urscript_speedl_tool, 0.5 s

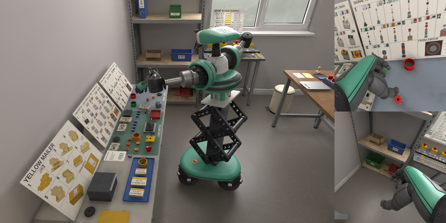R 262 621 2039, -39 92 0, 1 0 100, 43, tips 15 7 124, 15 86 126, 6 44 74, -10 40 66, -21 39 60. L -231 845 1600, -11 92 38, 95 -1 31, 37, tips 14 -11 124, 15 -83 125, 6 -44 74, -10 -40 66, -21 -39 60. Base. Camera 942, -1 55 84, 100 1 0

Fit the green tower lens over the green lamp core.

speedl(in_tool([0.000, 0.000, 0.000, 0.00, 0.00, 0.00]), a=5) # right
rq_move(143) # right
set_thumb([0.000, 0.000, 0.000]) # right
set_index([0.000, 0.000, 0.000]) # right
set_middle([0.000, 0.000, 0.000]) # right
set_ring([0.000, 0.000, 0.000]) # right
set_little([0.000, 0.000, 0.000]) # right
speedl(in_tool([-0.124, -0.142, 0.022, 0.01, 0.01, 0.01]), a=5) # left
rq_move(144) # left
set_thumb([0.002, 0.003, 0.000]) # left
set_index([0.000, -0.004, 0.000]) # left
set_middle([0.000, 0.000, 0.000]) # left
set_ring([0.000, 0.000, 0.000]) # left
set_little([0.000, 0.000, 0.000]) # left
set_base([0.000, 0.000, 0.000])
